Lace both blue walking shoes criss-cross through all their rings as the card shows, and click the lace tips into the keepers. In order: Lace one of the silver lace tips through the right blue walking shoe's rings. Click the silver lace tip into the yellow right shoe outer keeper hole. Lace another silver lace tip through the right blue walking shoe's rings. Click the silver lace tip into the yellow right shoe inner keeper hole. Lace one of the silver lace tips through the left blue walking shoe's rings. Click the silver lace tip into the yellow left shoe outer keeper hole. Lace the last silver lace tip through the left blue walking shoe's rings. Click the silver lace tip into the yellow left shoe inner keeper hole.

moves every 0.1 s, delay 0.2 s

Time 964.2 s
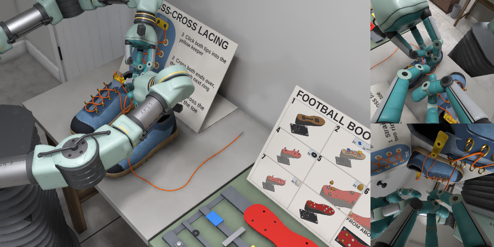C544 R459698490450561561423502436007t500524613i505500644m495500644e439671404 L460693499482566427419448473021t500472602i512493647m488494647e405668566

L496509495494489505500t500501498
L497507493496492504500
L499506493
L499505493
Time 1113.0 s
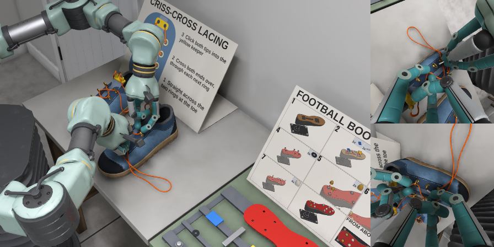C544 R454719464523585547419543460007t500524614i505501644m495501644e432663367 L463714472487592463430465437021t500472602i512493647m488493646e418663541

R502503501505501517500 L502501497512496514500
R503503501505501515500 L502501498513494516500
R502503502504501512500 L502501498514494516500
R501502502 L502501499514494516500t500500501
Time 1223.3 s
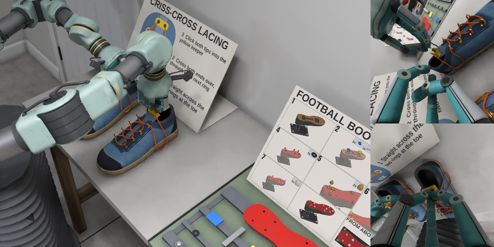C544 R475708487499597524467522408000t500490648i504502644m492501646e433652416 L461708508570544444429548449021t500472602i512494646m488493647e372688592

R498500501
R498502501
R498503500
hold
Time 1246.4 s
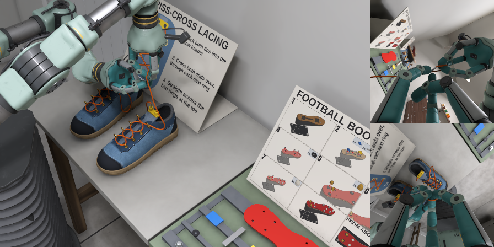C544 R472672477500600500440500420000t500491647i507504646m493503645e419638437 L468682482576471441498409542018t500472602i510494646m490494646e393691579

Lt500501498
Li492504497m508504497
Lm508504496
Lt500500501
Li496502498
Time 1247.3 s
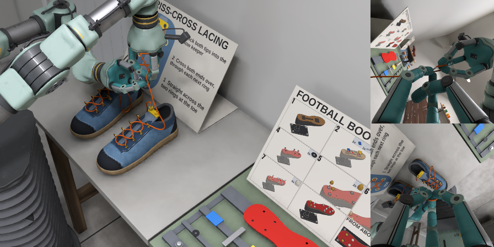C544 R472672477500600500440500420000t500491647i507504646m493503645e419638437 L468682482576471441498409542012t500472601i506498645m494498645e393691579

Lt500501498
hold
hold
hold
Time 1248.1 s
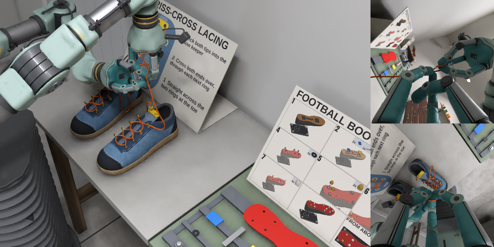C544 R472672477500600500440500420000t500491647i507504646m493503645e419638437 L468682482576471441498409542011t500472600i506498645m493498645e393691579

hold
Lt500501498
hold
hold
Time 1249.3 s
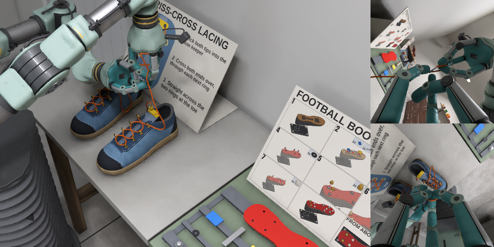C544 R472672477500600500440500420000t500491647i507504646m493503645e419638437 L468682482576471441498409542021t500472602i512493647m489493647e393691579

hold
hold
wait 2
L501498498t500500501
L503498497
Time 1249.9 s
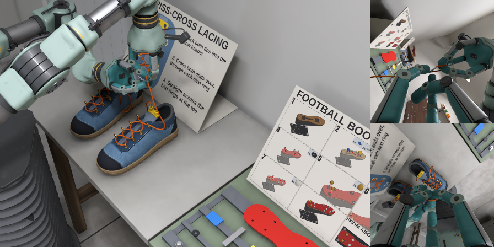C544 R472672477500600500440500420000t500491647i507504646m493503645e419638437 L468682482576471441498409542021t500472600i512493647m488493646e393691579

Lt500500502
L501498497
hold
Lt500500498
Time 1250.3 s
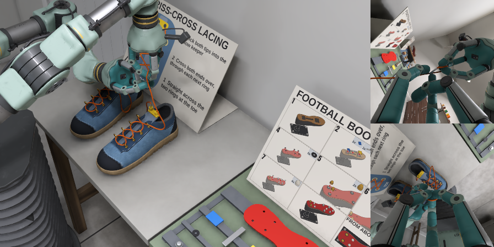C544 R472672477500600500440500420000t500491647i507504646m493503645e419638437 L469682482576471441498409542021t500472602i512493647m488493646e394691579

hold
hold
hold
hold
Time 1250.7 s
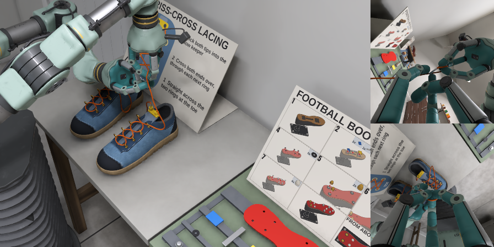C544 R472672477500600500440500420000t500491647i507504646m493503645e419638437 L469682482576471441498409542021t500472600i512493647m488493646e394691578

Lt500500501i490506496m509505496
Lt500500502
hold
Li489504495m511504496
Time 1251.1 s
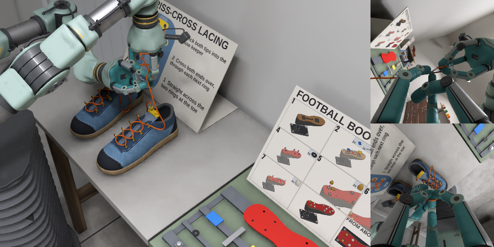C544 R472672477500600500440500420000t500491647i507504646m493503645e419638437 L469682482576471441498409542016t500472601i508496645m492496645e394691578

Li485505492m513504495
Lt500500498i483504490m515503493
Li483503490m516502492
Li482501489m517501490
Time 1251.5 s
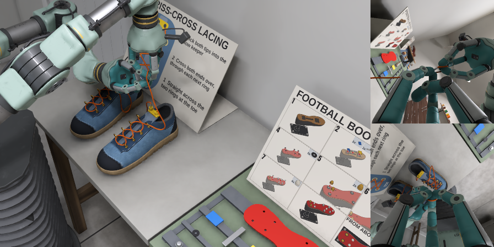C544 R472672477500600500440500420000t500491647i507504646m493503645e419638437 L469682482576471441498409542010t500472602i505499644m495499645e394691578

Li481500489m518500490
Li480499488m518499489
Lt500500501i479498488m519498489
Li479498488m519498489
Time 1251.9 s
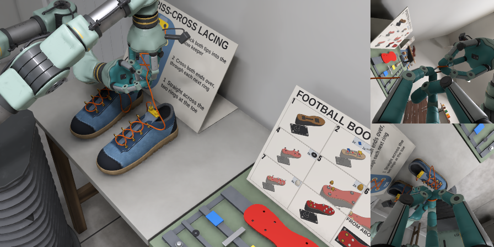C544 R472672477500600500440500420000t500491647i507504646m494503645e419638437 L469682482576471441498409542009t500472600i505499644m495499645e394691578

Lt500500502m520499488
hold
hold
hold
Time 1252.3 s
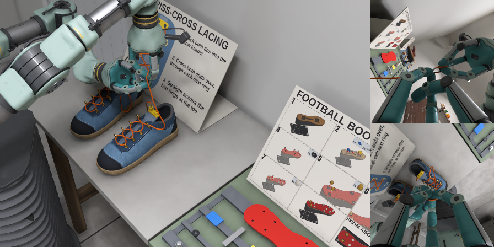C544 R472672477500600500440500420000t500491647i507504646m494503645e419638437 L469682482576471441498409542012t500472602i504495645m495495645e394691578

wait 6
Rt500489499i508505500m491506501
hold
Rt500490500i509505501m491506502
Ri507504501m494504501
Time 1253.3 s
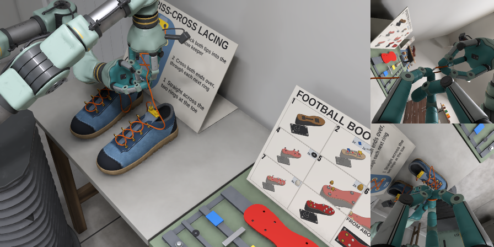C544 R472672477500600500440500420001t500490647i507504646m493503645e419638437 L469682482576471441498409542013t500472602i504494645m495494645e394691578

hold
hold
hold
hold
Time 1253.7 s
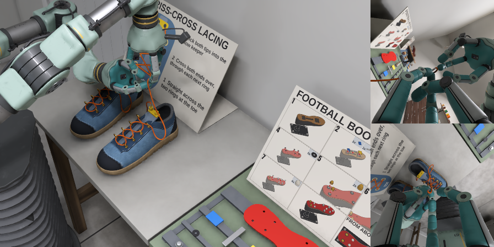C544 R472672477500600500440500420025t500479647i517510646m483510646e419638437 L469682482576471441498409542013t500472602i504494645m495494645e394691578

hold
hold
hold
hold
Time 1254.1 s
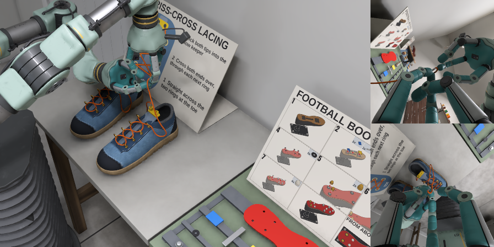C544 R472672477500600500440500420026t500479647i518511646m482510646e419637437 L469682482576471441498409542013t500472602i504494645m495494645e394691578

hold
hold
hold
hold
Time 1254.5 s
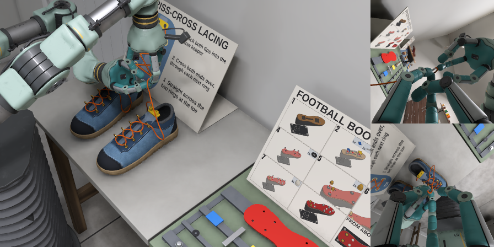C544 R472672477500600500440500420026t500479647i518511646m482510646e419638437 L469682482576471441498409542013t500472603i504494645m495494645e394691578

hold
hold
Rt500506500i495497500m504498500
Rt500519494i493496500m506497500
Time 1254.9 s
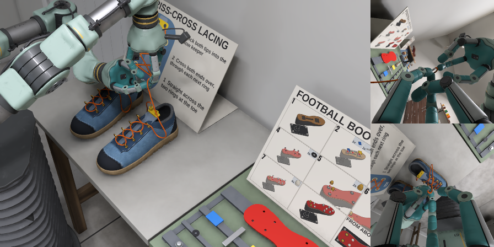C544 R472672477500600500440500420026t500479647i518511646m482510646e419638437 L469682482576471441498409542013t500472602i504494645m495494645e394691578

Rt500526485
Rt500527480i497498500
Rt500523477
Rt500518480
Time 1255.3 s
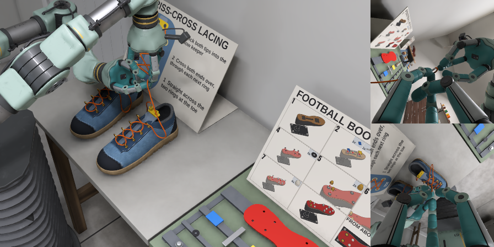C544 R472672477500600500440500420007t500497641i513507647m487508647e419638437 L469682482576471441498409542013t500472602i504494645m495494645e394691578

Rt500515483
Rt500509484
Rt500505488
hold
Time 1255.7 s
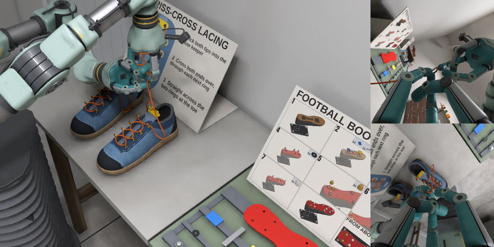C544 R472672477500600500440500420018t500524614i512507647m488507646e419638437 L469682482576471441498409542013t500472602i504494645m495494645e394691578

Rt500500497
hold
hold
Rt500500501
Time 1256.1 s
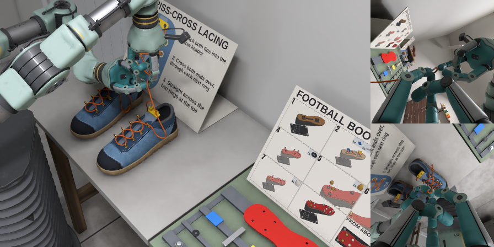C544 R472672477500600500440500420022t500528602i512507647m488507646e419638437 L469682482576471441498409542013t500472602i504494645m495494645e394691578

hold
hold
hold
R497501494501498500500t500500498 L500499499503502501500
R497503490502496501500 L502499499508503501500
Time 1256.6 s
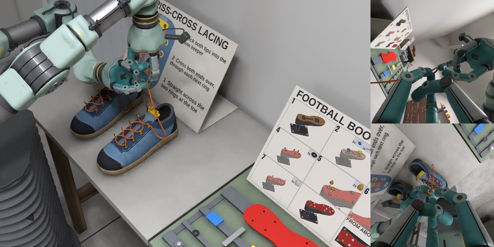C544 R472672477500600500440500420021t500528603i512507647m488507646e419638437 L469682482576471441498409542013t500472603i504494645m495494645e394691578

R497505483504492501500 L504501500514505502500
R497507479506489502500 L506502499520507502500
R498509480507487502500 L508503499524509503500
R499510484507488502500t500500501 L508503499526510503500
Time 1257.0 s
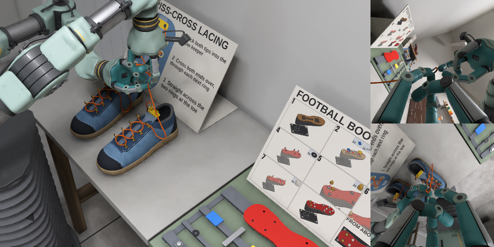C544 R472673475499600502444501417021t500528601i512507647m488507646e420635431 L470682482574476437500407536013t500472602i504494645m495494645e393687579

R501511493506490502500t500500502 L508503500527511503500
R503511500504493501500 L507503501526512503500
R504512504503494501500 L507504500526514502500
R505512506503495500500t500500498 L507504500525515502500
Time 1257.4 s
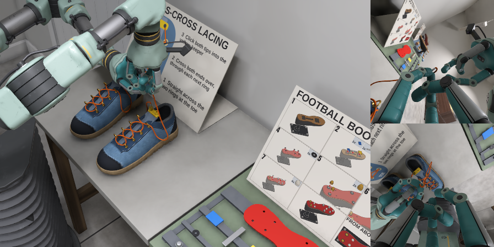C544 R472676470496600509455506411021t500528602i512507647m488507646e423634418 L473684481567497426505400508013t500472603i504494645m495494645e391675580

R505512506503495500500 L506504499525515502500
R505512506503495500500 L506504499524516502500
R504512506503494500500 L505505498524517501500
R504512506503494501500 L504505498523518501500
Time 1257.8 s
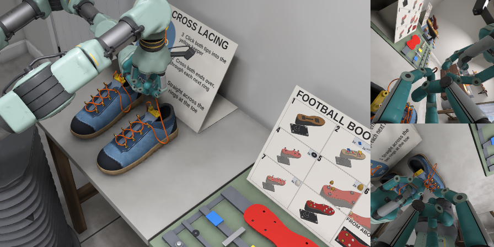C544 R474681472495599512461509408021t500528601i512507647m488507646e425637419 L475687481554521418505402479013t500472602i504494645m495494645e392669578

R504512506503495501500t500500501 L503505498522519501500
R504510505503496500500t500500502 L502505498522520502500
R502508503502497500500 L501505498521520502500
R500504501 L501505498520521502500
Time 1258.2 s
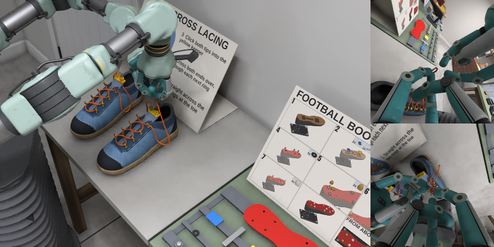C544 R476684474493599514467511406021t500528601i512507647m488507646e427641421 L477689481540541418500410456013t500472602i504494645m495494645e398665572

R499502500501499500500 L501505498519521502500
R498500499t500500498 L501505499517521502500
L500504499513517502500
L499502498509513502500
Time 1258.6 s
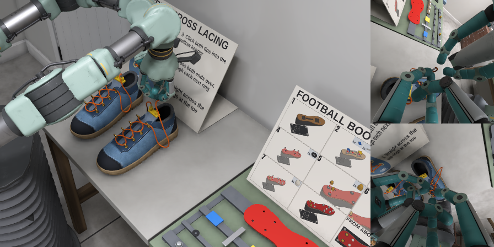C544 R477687476492598516470513406021t500528603i512507647m488507646e428643422 L477692481517562424487425436013t500472602i505494645m495494645e406660561

L498500498506507501500t500500499i497506496m504506496
Li495510493m506510493
Rt500500501 L498499499i494512492m508513491
Rt500500502 Lt500500501i491509492m511510491
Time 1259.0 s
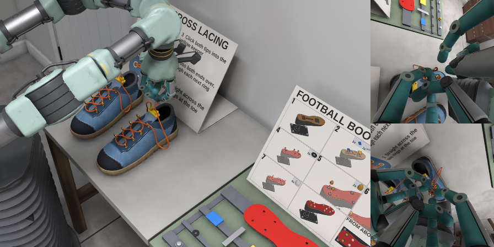C544 R477687476492598517470514406021t500528601i512507647m488507646e428643422 L477694481504571430477433430013t500472602i505495645m495495645e411657552

L499499499500500500500i488503493m513504492
L499499499i484495494m515497494
hold
Rt500500498
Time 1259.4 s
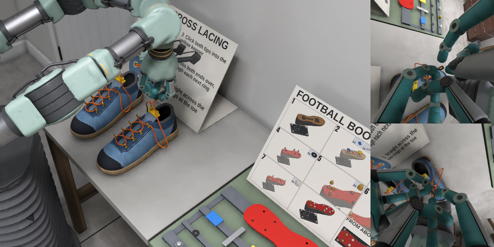C544 R477687476492598517470514406021t500528602i512507647m488507646e428643422 L477694481503572431476434429014t500472602i506506641m495506641e411657551

hold
hold
hold
hold
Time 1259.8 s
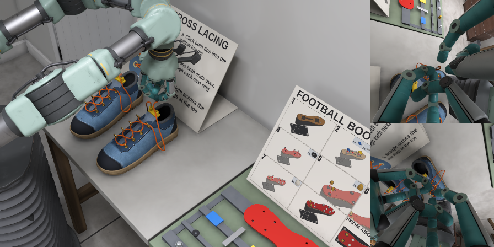C544 R477687476492598517470514406021t500528601i512507647m488507646e428643422 L477694481503572431476433429010t500471603i505501644m495501644e411657551

R497500499t500500501 L498499499
Rt500500502
hold
hold
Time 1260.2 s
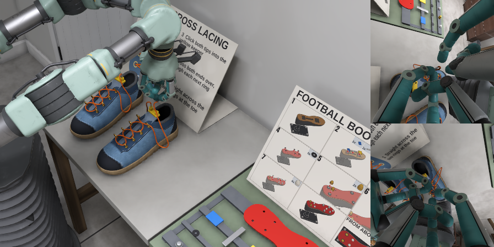C544 R477687476492598517470514406021t500528601i512507647m488507646e428643422 L477694481503572431476433429010t500471602i505501644m495501644e411657551

hold
Rt500500498
hold
hold
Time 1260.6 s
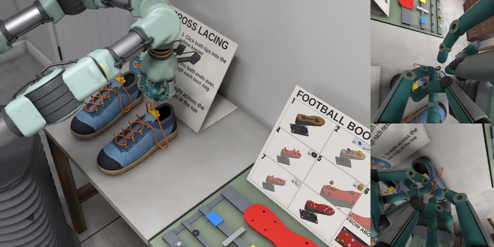C544 R477687476492598517470514406021t500528603i512507647m488507646e428643422 L477694481503572431476433429010t500471603i505501644m495501644e411657552

R498501497502501499500
R497502497505502499500
R497505497511504498500t500500501
R497507497515505497500t500500502
R497508497515505497500
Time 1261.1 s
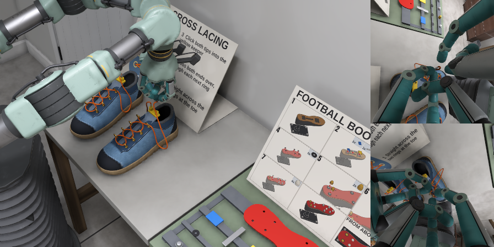C544 R477688476493598518469515406021t500528600i512507647m488507646e428643419 L477694481503572431476433429010t500471602i505501644m495501644e411657552

R496507498512504498500
R496506499 L498499500
R497505500t500500498
R498503500
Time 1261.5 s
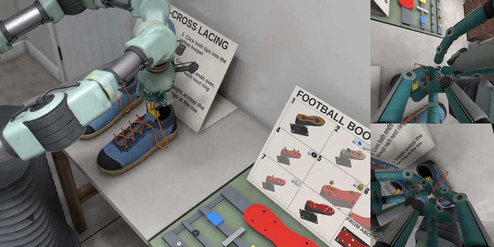C544 R477691476498594533465530411021t500528602i512507647m488507646e431645404 L477694481503572431476433429010t500472603i505501644m495501644e411657552

hold
hold
hold
Rt500500501
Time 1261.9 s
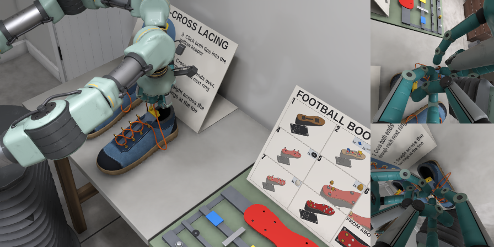C544 R476692476498593536464533412021t500528601i512507647m488507646e432646401 L477694481503572431476433429010t500471602i505501644m495501644e411657552

R498499499t500500502
hold
R499498500
hold
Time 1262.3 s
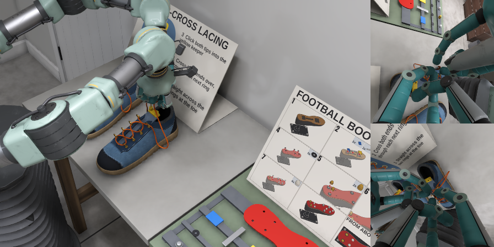C544 R476692476498593536464533412021t500528601i512507647m488507646e432646401 L477694481503572431476433429010t500471603i505501644m495501644e411657552

Rt500500498
hold
hold
hold
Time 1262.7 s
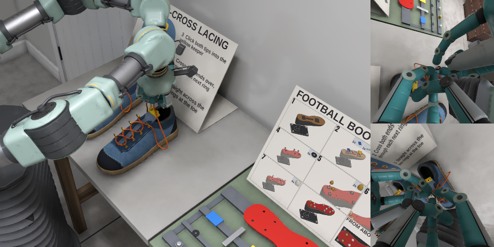C544 R477692476498593536464533412021t500528602i512507647m488507646e432646402 L477694481503572431476433429010t500471603i505501644m495501644e411657552

hold
Rt500500501
Rt500500502
hold
hold
